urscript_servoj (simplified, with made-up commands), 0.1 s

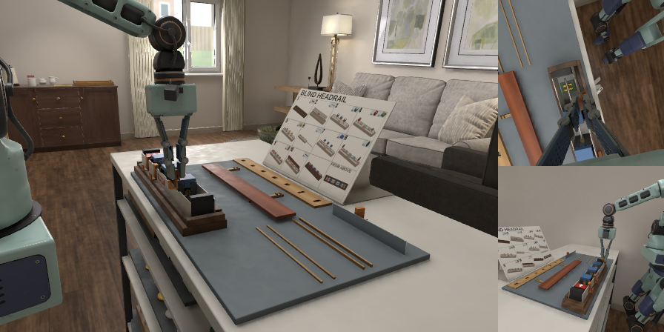R joints -87 54 -77 113 54 65 87, 400 209 129, -1 -9 -100, -98 18 -1, 9. Torso joints 393. Base. Camera 41 -501 371, 60 75 -28, 79 -62 2
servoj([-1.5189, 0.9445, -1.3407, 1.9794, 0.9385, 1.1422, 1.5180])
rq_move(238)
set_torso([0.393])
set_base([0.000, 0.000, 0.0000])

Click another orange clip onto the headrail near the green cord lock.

servoj([-1.5084, 0.9564, -1.3126, 1.9923, 0.9643, 1.1110, 1.5027])
rq_move(255)
set_base([0.000, 0.000, 0.0001])
